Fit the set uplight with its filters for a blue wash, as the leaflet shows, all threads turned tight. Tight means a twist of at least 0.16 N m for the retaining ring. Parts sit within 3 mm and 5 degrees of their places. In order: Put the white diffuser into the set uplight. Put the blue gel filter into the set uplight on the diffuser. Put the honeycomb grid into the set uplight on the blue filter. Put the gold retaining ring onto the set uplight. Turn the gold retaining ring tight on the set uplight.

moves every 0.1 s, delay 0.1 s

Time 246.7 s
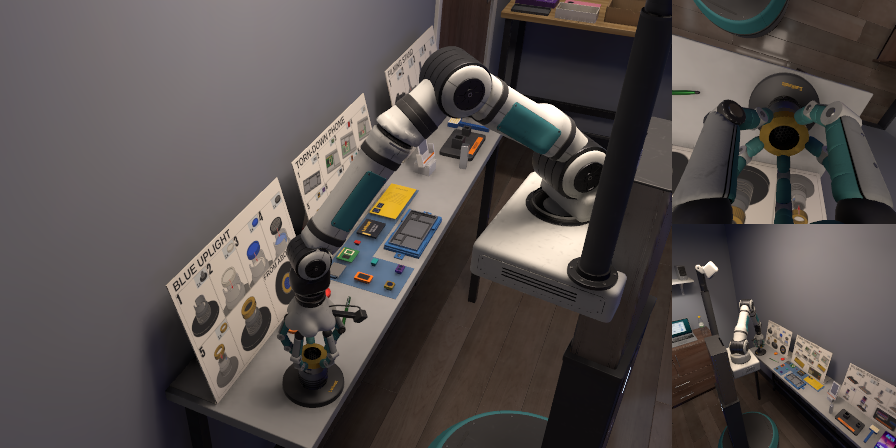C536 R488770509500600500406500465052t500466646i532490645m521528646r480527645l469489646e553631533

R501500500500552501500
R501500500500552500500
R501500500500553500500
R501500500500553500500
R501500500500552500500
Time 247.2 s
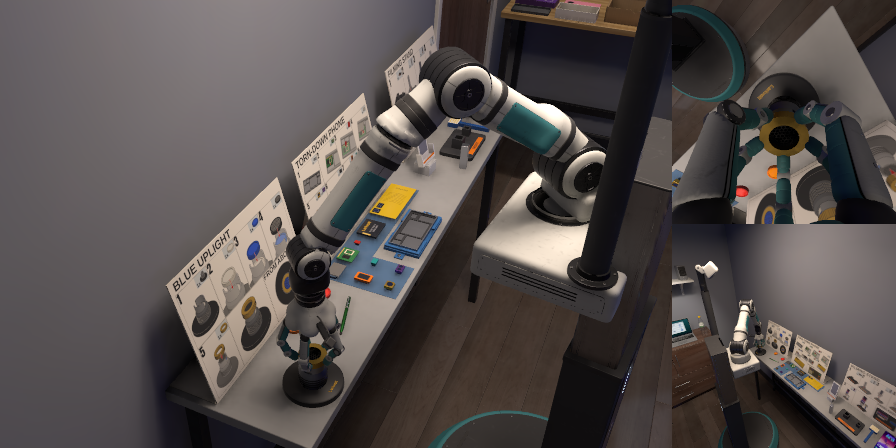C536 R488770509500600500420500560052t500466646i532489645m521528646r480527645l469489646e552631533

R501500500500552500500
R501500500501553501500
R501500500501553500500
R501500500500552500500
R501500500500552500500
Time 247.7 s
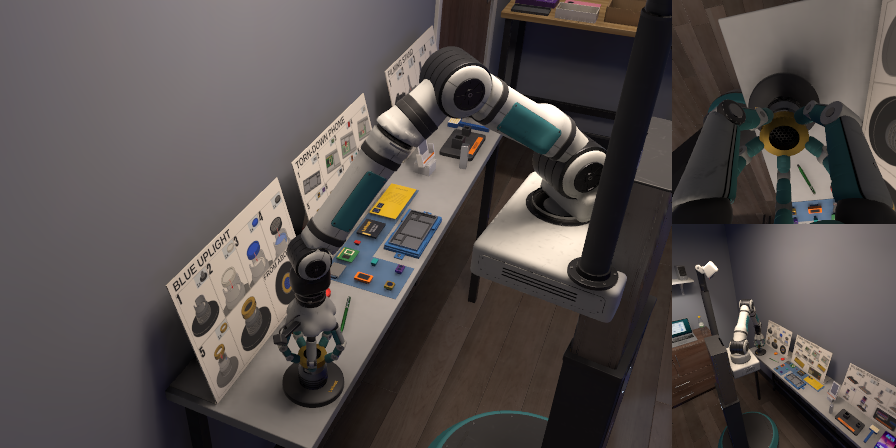C536 R488770509500600500508500600052t500466646i532489645m521528646r480527645l469490646e552631533

R501500500500552500500i493503498l508502497
R501500500500549500500t500507497i495503499m496491497r503494498l506501498
R501500501500531500500t500502499i498501499m499497499r501498499l502500499
R501500501500512500500t500499500i500499500m500501500r500501500l499500500
R501500500500502500500i500499500
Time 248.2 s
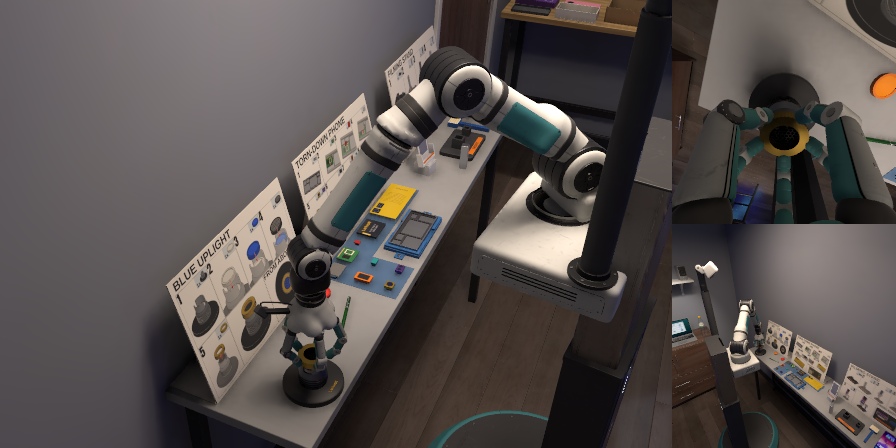C536 R488770509500600500580500559053t500465646i532490646m521528646r480527645l468489646e553631533

R501500500500495500500t500499500i501499500m501500500r499501500l499500500
R501500501500477500500t500499500m501500500
R502500501500458500500t500497500i503499500m502502500r498502500l497499500
R501499500500450500500t500497500i503499500m502502500r498503500l497499500
R501498500500449500500l497500500
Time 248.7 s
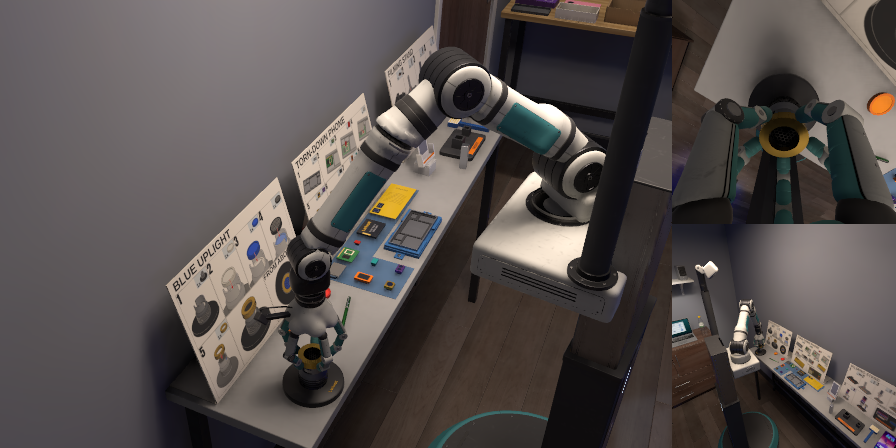C536 R488770509500600500559500581058t500463646i534489646m522530646r478529646l466488646e552631533

R501498501500449500500r500501500
R502499501500449500500t500499500r500501500
R502499500500450500500i501500500m500501500
R501499500500450500500t500499500i502500501r499501501l499499501
R501499500500449500500
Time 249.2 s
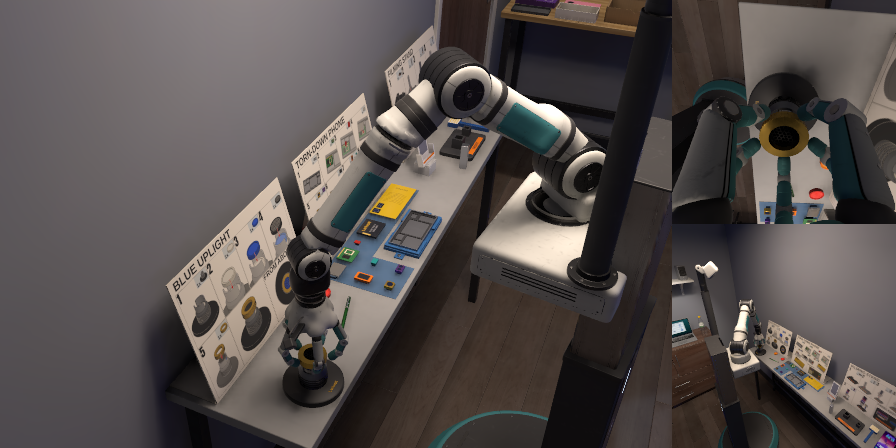C536 R488770509500600500466500594063t500461646i537488646m523532646r477532646l463488646e552631533

R501499501500449500500
R502499500500449500500
R502499500500450500500
R501499500500450500500
R501499501500449500500
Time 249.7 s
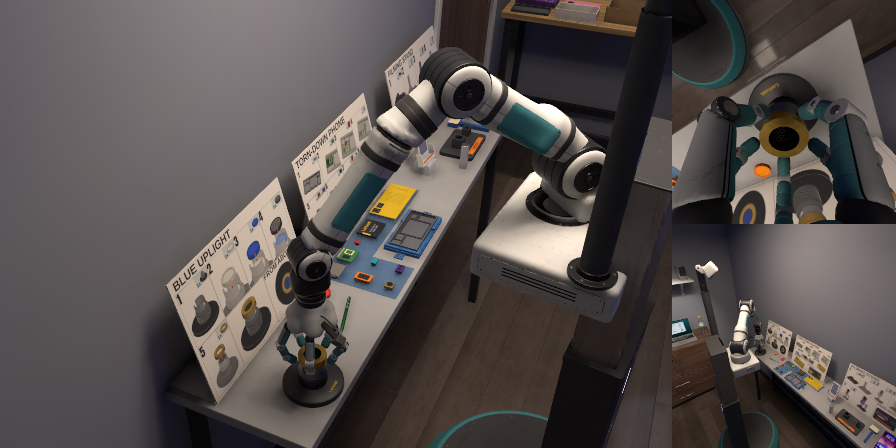C536 R488770509500600501403500525065t500460646i539488647m523533646r476533647l462487647e553631533

R501499501500449500500
R501499500500450500500
R501498500500450500500
R502499500500449500500
R502499501500449500500
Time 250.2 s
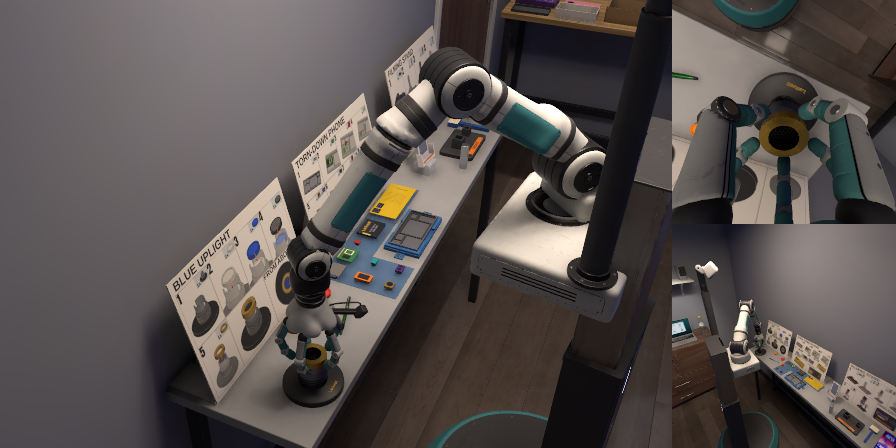C536 R488770509500600500424500435065t500460646i539488647m523533646r476533647l462487647e553631533

R502499501500449500500
R501499500500450500500
R501499500500450500500t500501500i498500500m500499500r501499500l502501500
R501499500500449500500t500504500i495501500m498496500r503496500l505502500
R502498500500453500500l505502500
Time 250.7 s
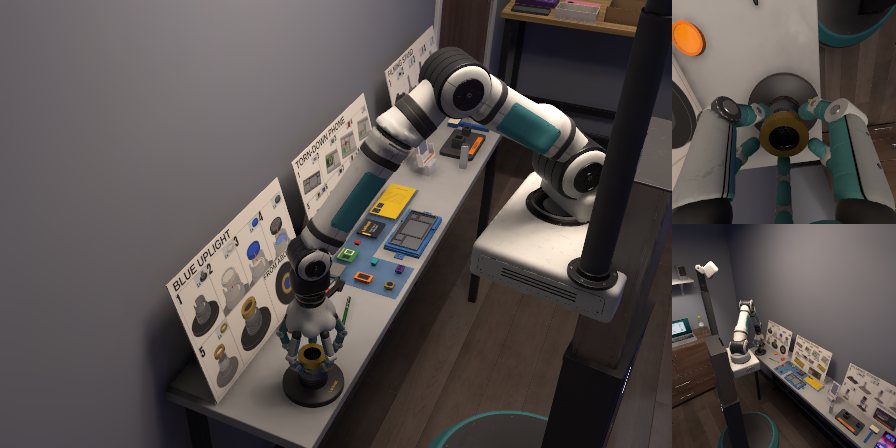C536 R488770509500600500511500401064t500460646i538488647m523532646r476532647l462487647e552631533

R502499500500471500500t500504500i495501500m497497500r503496500l505502500
Rt500502500i499500500m499499500r501499500l501500500
R501499501t500503499i496501498m497497499r503496498l505502498
Rt500506498i491503497m495493497r505493497l510503496
R501499500500503500500t500508497i488504496m493491496r507490496l513504495
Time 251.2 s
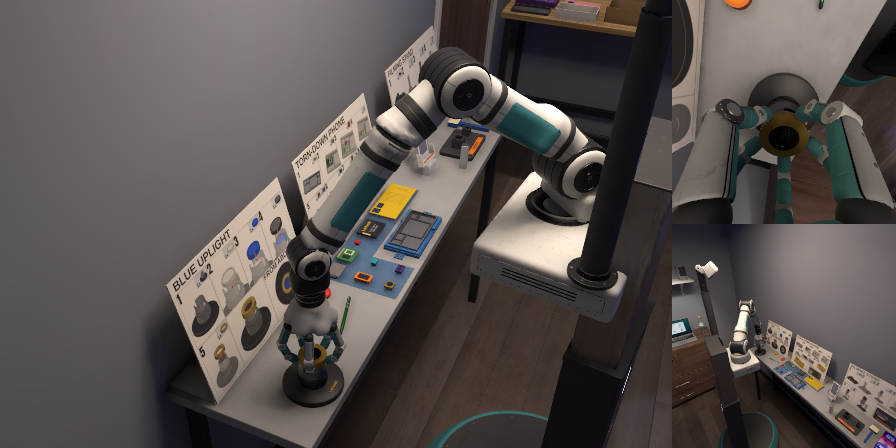C536 R488770509500600500554500416056t500464646i534489647m521529646r479529647l466489647e552631533

R501499500500521500500
R502499500500541501500
R502499500500549501500
R501499500500551500500
R501499500500551500500
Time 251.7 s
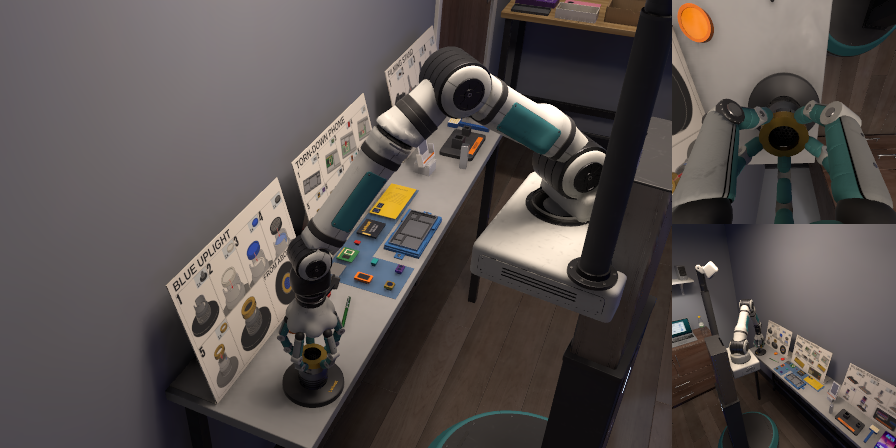C536 R488770509500600500506500400053t500465646i532489646m520527646r480528646l467490646e553631533

R501499500500551500500
R501499500500551500500
R501499501500551500500
R502499500500551500500
R502499500500551501500
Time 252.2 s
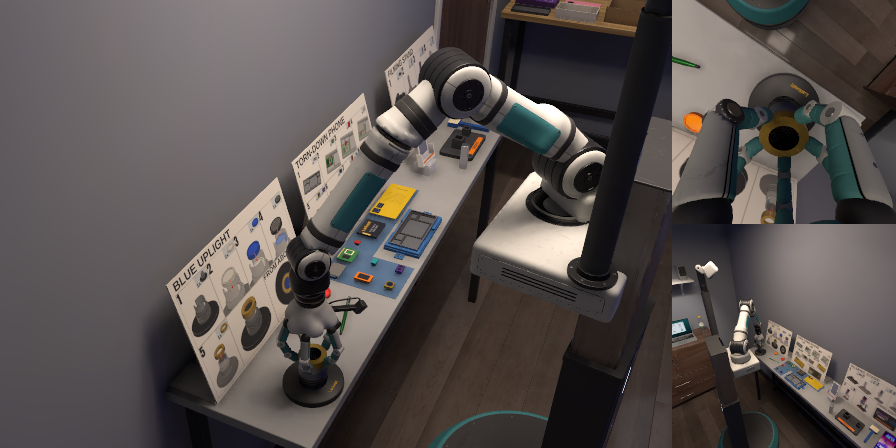C536 R488770509500600500421500439053t500465646i532489646m520527646r480528646l467490646e552631533

R501499500500550501500i491504497r505490496l512502496
R501499500500550500500
R501499500500551500500
R501499500500551500500
R502499500500551500500
